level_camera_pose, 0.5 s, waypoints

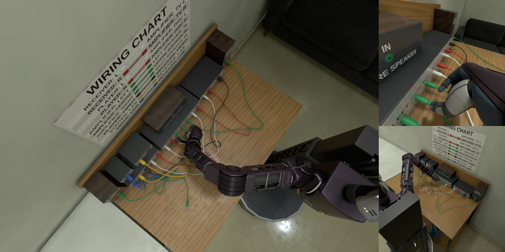R -8 1156 267, -40 87 30, 61 0 80, 11, tips 13 22 104, 13 56 105, 6 37 62, -8 34 55, -18 33 50. Base. Camera 1240, 0 97 24, 100 0 0
R498789317460587530561500580011t500500500i500500500m500500500r500500500l500500500 B500500500

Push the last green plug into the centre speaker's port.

R498788301454587519537500593009t499502501i499500500m500500501r500500501
